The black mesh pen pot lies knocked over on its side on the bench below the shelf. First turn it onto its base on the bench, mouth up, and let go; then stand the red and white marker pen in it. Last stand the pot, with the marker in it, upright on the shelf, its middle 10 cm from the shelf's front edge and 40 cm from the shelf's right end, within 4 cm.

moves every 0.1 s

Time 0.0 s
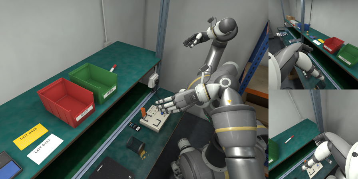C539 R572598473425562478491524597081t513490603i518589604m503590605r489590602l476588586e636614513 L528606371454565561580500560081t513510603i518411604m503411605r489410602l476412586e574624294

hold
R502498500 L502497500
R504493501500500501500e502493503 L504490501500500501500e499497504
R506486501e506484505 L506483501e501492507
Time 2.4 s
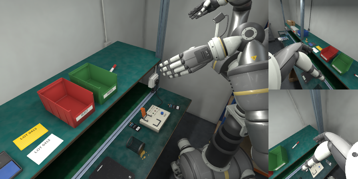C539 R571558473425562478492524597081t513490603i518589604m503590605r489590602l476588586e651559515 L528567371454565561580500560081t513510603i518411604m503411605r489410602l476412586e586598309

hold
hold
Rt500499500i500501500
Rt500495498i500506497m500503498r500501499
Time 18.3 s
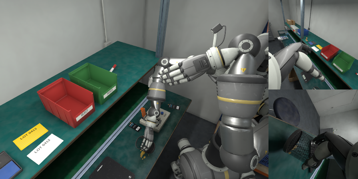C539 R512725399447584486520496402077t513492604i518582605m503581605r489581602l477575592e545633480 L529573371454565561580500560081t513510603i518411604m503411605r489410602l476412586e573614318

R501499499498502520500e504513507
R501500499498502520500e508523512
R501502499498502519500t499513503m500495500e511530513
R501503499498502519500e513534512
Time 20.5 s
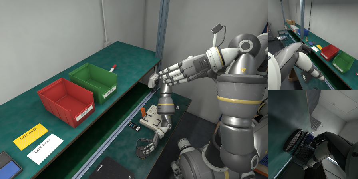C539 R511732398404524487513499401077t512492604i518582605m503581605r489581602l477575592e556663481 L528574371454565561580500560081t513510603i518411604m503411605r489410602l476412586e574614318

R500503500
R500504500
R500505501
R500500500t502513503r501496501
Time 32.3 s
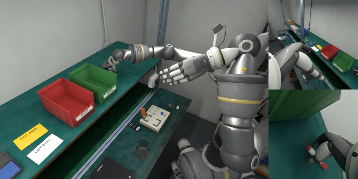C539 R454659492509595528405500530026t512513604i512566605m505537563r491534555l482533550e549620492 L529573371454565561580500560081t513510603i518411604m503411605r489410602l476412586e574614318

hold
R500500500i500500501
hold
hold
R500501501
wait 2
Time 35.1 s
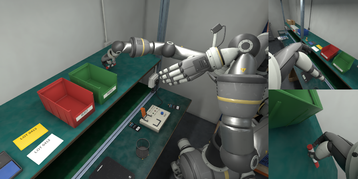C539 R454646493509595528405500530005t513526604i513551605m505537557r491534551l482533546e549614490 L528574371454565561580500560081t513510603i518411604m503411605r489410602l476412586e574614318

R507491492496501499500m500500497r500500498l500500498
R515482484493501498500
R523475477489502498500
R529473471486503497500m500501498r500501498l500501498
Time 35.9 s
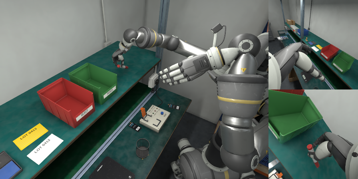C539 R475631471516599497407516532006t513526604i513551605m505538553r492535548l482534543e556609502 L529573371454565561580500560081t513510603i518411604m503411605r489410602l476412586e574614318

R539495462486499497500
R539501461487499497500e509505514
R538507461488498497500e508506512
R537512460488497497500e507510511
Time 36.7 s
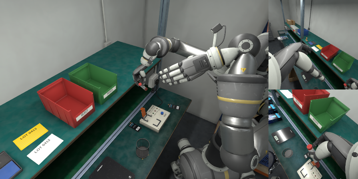C539 R508642435522591465405528515006t513526604i513551605m505538553r492535547l481535543e562617512 L529573371454565561580500560081t513510603i518411604m503411605r489410602l476412586e574614318

R523534462490495502500
R518537462490494503500
R514540463490493504500
R511541464489493506500
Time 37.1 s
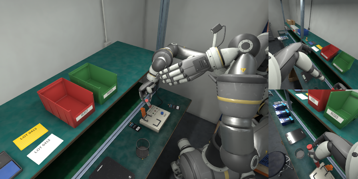C539 R515658419521586454403525502006t513526604i513551605m505538553r492535547l481535543e561626511 L528574371454565561580500560081t513510603i518411604m503411605r489410602l476412586e574614318

R506542465489493507500e497523494
R502543465488493507500
R497542466488493508500
R493541469488493508500
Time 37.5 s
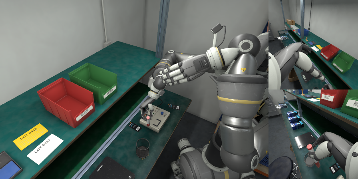C539 R516675403518579442402513488006t513526604i513551605m505538553r492535547l481535543e560637507 L528574371454565561580500560081t513510603i518411604m503411605r489410602l476412586e574614318

R491536473489494508500
R490530478490496507500
R490523483492497506500
R492517488494498505500t502511497i501490497r500501500
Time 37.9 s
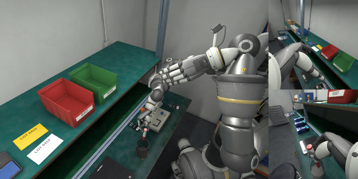C539 R512687394515572432402502481006t513526604i513551605m505538553r492535547l481535543e559649502 L528574371454565561580500560081t513510603i518411604m503411605r489410602l476412586e574614318

R496509493
hold
hold
R500500501500500500500
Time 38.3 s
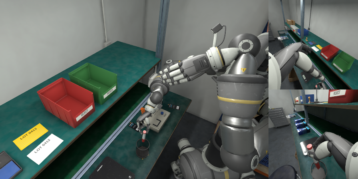C539 R511688393514571431402501480005t513527604i513551605m505538553r492536547l481535543e559651500 L529573371454565561580500560081t513510603i518411604m503411605r489410602l476412586e574614318

hold
R499502500
R499511501499500500500e500502499
R499521502498499500500
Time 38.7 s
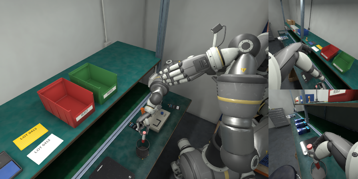C539 R511691393514571431402500480005t513527604i513551605m505538553r492536547l481535543e559651500 L529574371454565561580500560081t513510603i518411604m503411605r489410602l476412586e574614318

R499531503
R499537502499500500500
R499540501
R499539502
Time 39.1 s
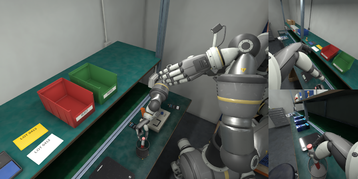C539 R510707394515570430402500480005t513527604i513551605m505538553r492536547l481535543e562658498 L528574371454565561580500560081t513510603i518411604m503411605r489410602l476412586e574614318

R500534502
R500528503
R500521502
R500515502
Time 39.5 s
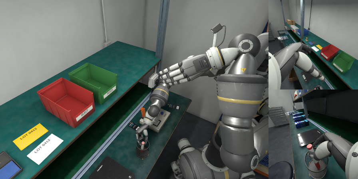C539 R510718395515570430402500480005t513527604i513551605m505538553r492536547l481535543e564665496 L528573371454565561580500560081t513510603i518411604m503411605r489410602l476412586e574614318

hold
R500502501
hold
hold
R500500500t500508498i502491497
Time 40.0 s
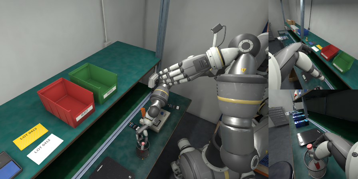C539 R510719395514570430402500480005t514527604i513551605m505538553r492536547l481535543e564665496 L529574371454565561580500560081t513510603i518411604m503411605r489410602l476412586e574614318

Rt500503499i501497499
Rt500499500i500501500
hold
Rt500499500i499501500
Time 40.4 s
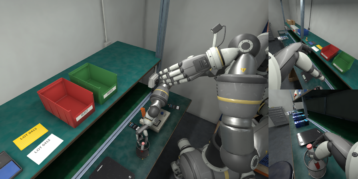C539 R510719395515570430402500480008t514525604i513553605m505538553r492536547l481535543e564665496 L528574371454565561580500560081t513510603i518411604m503411605r489410602l476412586e574614318

R499498500t500499500
R499492502t500497500i500503500
R499486503t500493500i500507500m500499502r500499502l500499502e496488506
R499480505t499490500i500510500m500499503r500498503
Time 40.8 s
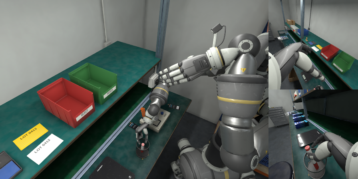C539 R510715396514570430402500480015t514521604i513558605m505537554r492536548l481535544e564663497 L528573371454565561580500560081t513510603i518411604m503411605r489410602l476412586e574614318

R499476505t499489500i500512500m500498506r500497504l501498504
R499475506t499492500m500499506r500499504l500500503
R499476506m500500505r500500504l500500503
R499479505m500501504l500500502
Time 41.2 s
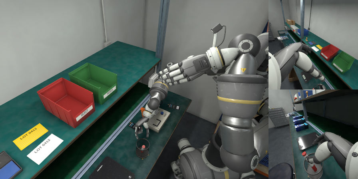C539 R509704399514570430402500480028t513511604i513568605m505536561r492534553l481534548e563657501 L528574371454565561580500560081t513510603i518411604m503411605r489410602l476412586e574614318

R500482504r500500503l501499503
R500490503l501499502
hold
R500500500501500500500
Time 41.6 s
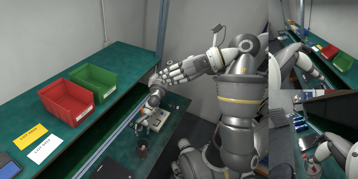C539 R509701400514570430402500480029t513511604i513568605m505537562r492534556l482533550e562654503 L528574371454565561580500560081t513510603i518411604m503411605r489410602l476412586e574614318

hold
R500500499
hold
Rt500495501i500507500m499500504r500500501
Rt500481499i501522496m499508518r499501513l500499504
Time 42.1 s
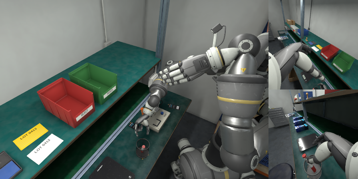C539 R509701400514570430402500480031t513510605i513569605m505537563r492534556l482533550e562654503 L528574371454565561580500560081t513510603i518411604m503411605r489410602l476412586e574614318

Rt500468492i503534489m498538533r497519535l499505524
Rt499467486i505532486m499566525r496555538l495534537
Rt499477487i503519490m501565509r497575517l490566521
Rt500488491i502510493m499540494r500558497l491564498
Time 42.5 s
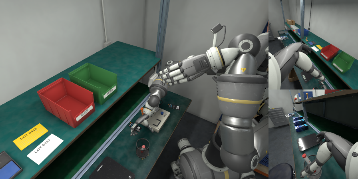C539 R509701400514570430402500480081t512475595i517606593m504595597r488582599l477564589e562654503 L528574371454565561580500560081t513510603i518411604m503411605r489410602l476412586e574614318

Rt501494495m499515494r502528490l496538484
Rt501497497r501508495l501514487
R500500501499500500500t500502502i500498502m500499502r501499502l503497503
R501502503497502500500t500506505i500494505m500494505r500494505
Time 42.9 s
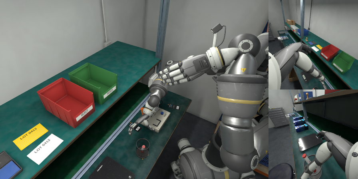C539 R509701400514570430402500480081t513469590i518610590m503610592r489610589l475601575e562654503 L528574371454565561580500560081t513510603i518411604m503411605r489410602l476412586e574614318

R503505506494504500500t500510508i500491507m500491507r500490508l502495504
R505508508492506500500t500510507i500490508m500492506r500494504l501498502
R505509510490508501500i500495504r500494504
R505510510490509501500t500503502i500497502
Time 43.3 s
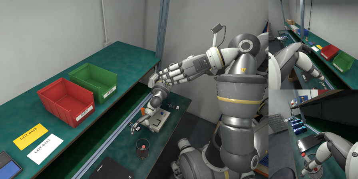C539 R511703402508562422401498488081t513480598i518599598m503601599r490601596l477595580e570662506 L528574371454565561580500560081t513510603i518411604m503411605r489410602l476412586e574614318

R506512510490510501500t500497498i500497501m500497501
R506512510491511501500t500495497i500498501m500498501
R506513511491512501500t500499499m500498501
R506514510491512502500t500503501m500501500
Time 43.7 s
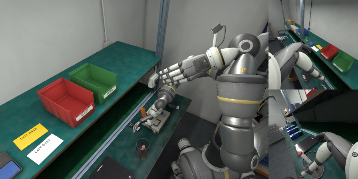C539 R512707406496552415400496502081t513478597i518597599m503598600r490598597l477596580e584676507 L528574371454565561580500560081t513510603i518411604m503411605r489410602l476412586e574614318

R508516510491512501500t500506503i500498501m500499500
R508516510492513501500t500502501i501500500
R508516510492514501500t500502501i500498501m500499501
R509517510492514500500t500499500i500501500
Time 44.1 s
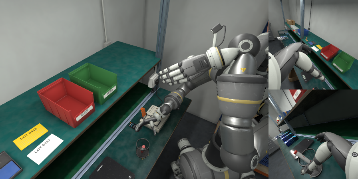C539 R515714411477539411403496523081t512482599i518596600m503598600r490598598l477596580e603691500 L528574371454565561580500560081t513510603i518411604m503411605r489410602l476412586e574614318

R509516510493513500500
R508514509494511500500
R506512507495509500500
R503507504497506500500
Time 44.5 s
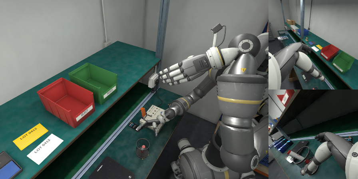C539 R518720415463531413408500539081t512482599i518597600m503598601r490598598l477596580e620700489 L529573371454565561580500560081t513510603i518411604m503411605r489410602l476412586e574614318

R501503501
hold
hold
R496505492e494502494
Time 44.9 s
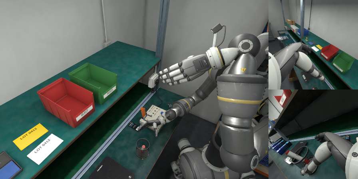C539 R518721416461531413409500541081t512482599i518597600m503598601r490598598l477596580e622701487 L528573371454565561580500560081t513510603i518411604m503411605r489410602l476412586e574614318

R492510483
R490514477
R489515475
R489515476
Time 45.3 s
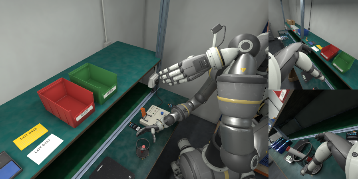C539 R514726407461531413409500541081t512481599i518597600m503598601r490598598l477596580e618704478 L528574371454565561580500560081t513510603i518411604m503411605r489410602l476412586e574614318

R490514478
R492513482
R494510486
R496505492
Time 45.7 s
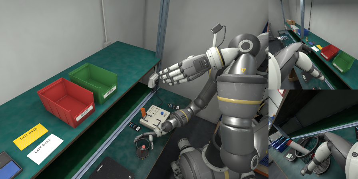C539 R511732399461531413409500541081t512481599i518597600m503598601r490598598l477596580e615705467 L528574371454565561580500560081t513510603i518411604m503411605r489410602l476412586e574614318

hold
hold
hold
Rt500504502i500494503m500496502r500497502l500497502
Rt500507504i500491505m500493504r500493504l500494504
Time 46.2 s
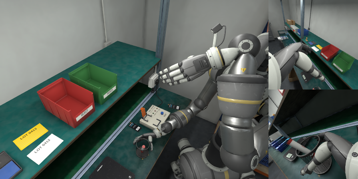C539 R510732398461531413409500541081t512482599i518597600m503597601r490598598l477595580e615705467 L528573371454565561580500560081t513510603i518411604m503411605r489410602l476412586e574614318

Rt500510505i500489505m500490504r500490504l500492506
Rt500511504i500489503m500489503r500489503l500492505
Rt500511502i500497501m500489501r500489501l500492505
Rt500504501i500501499m500502499r500497500l500497502
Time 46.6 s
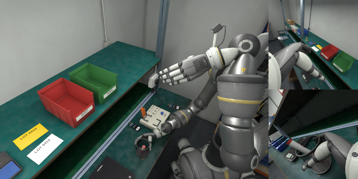C539 R510732398461531413409500541081t512490603i518586605m503586605r490586602l477586587e615705467 L528574371454565561580500560081t513510603i518411604m503411605r489410602l476412586e574614318

Rt500506501i500500501m500504499
Rt500508502i500495502m500502500
R500500500t500509502i500496501m500500501
Rt500514502i500489502m500494501r500497501l500499501
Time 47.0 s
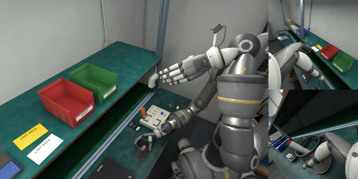C539 R510732398461531413409500541081t512494604i518588604m503587605r490585602l476584588e615705467 L528573371454565561580500560081t513510603i518411604m503411605r489410602l476412586e574614318

Rl500496502
Rm500495500
R500495499t502516503i499491502
R500486499
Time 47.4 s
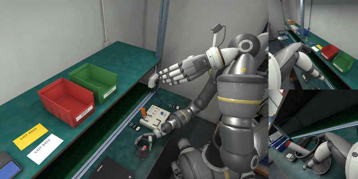C539 R510731398461531413409500541080t511492603i518586605m503582606r490582603l476581590e615705467 L528574371454565561580500560081t513510603i518411604m503411605r489410602l476412586e574614318

R500478500
R500476501i499493501m500501500
R500481500
R500490500m500499500
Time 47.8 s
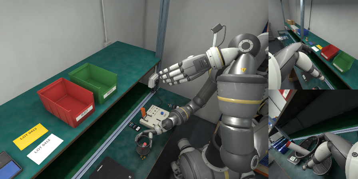C539 R511723398461531413409500541081t512491603i517586605m503583606r490582603l476580590e613705471 L528573371454565561580500560081t513510603i518411604m503411605r489410602l476412586e574614318

hold
hold
hold
R498486502500502500500e498499504
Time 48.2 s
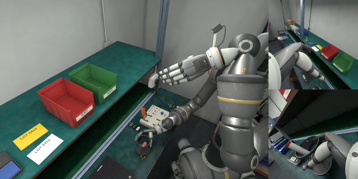C539 R511722398461531413409500542080t512491603i517586605m503582606r490582603l476580590e613704472 L528574371454565561580500560081t513510603i518411604m503411605r489410602l476412586e574614318

R496471505500505500500e497498506
R495458508500506500500e495497507
R496451510500507500500e493497507
R495446512500507500500t503518503i500494501e490497506
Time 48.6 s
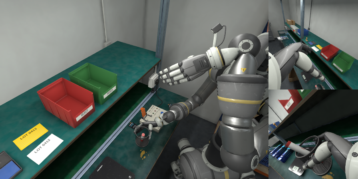C539 R509706402454531417413500549080t512491603i517586605m503582606r490582603l476580590e611703475 L529573371454565561580500560081t513510603i518411604m503411605r489410602l476412586e574614318

R494446513500507500500e486497504
R494446514500507500500e483496502
R494446514500507500500e480495501
R494447516500506500500e477493501
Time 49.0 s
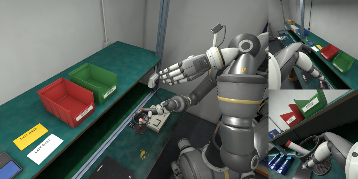C539 R506680408444531423419500559080t512492604i517586605m503582606r490582603l476580590e604702476 L529573371454565561580500560081t513510603i518411604m503411605r489410602l476412586e574614318

R494448518500506500500e475492501
R494449520500506500500e473491501
R493449522500506500500e471489501
R493451525500506500500e470486503
